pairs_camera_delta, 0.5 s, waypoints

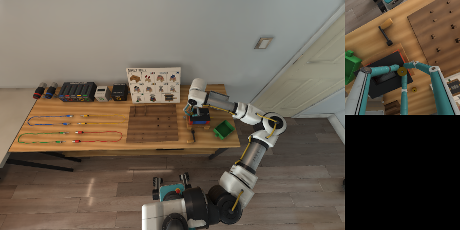R 138 -10 948, 1 47 88, -58 -72 38, 19, tips 0 -16 199, 15 1 199, -10 12 199. Base. Camera 980, 0 -47 -88

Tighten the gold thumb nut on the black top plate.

position x=-1 y=-1 z=+0 rotation rx=+0.4 ry=+7.3 rz=+14.0 grip=-17 thumb thumb_x=+1 thumb_y=+17 thumb_z=-6 index index_x=-26 index_y=+7 index_z=-7 middle middle_x=+11 middle_y=-26 middle_z=-9 | base forward=+0 left=+0 turn_left=+0.0
